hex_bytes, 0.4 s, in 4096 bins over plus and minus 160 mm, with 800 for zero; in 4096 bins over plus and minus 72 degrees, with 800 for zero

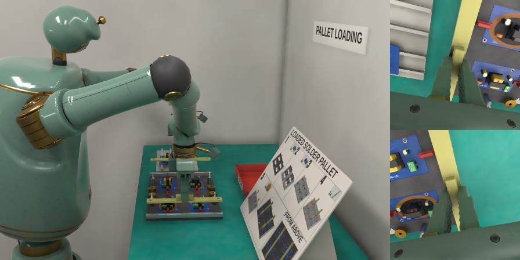R -24 527 1151, 0 100 0, 7 0 -100, 11. L -47 529 1495, 0 100 -1, 7 -1 -100, 11. Base. Camera 611, 0 28 96, 100 -1 0

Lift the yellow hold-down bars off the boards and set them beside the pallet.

7F98DDA8B800800800FFF800709A8C8067FF801FF6800800800
